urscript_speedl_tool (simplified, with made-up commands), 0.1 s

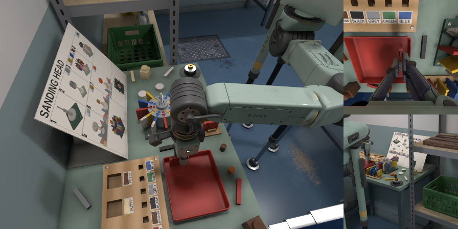R 30 514 237, 0 100 0, -19 0 98, 7. Base. Camera 1392, 0 79 61, 100 0 0

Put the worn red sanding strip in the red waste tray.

speedl(in_tool([0.002, -0.001, 0.055, 0.00, 0.00, 0.00]), a=5)
rq_move(255)
set_base([0.000, 0.000, 0.00])
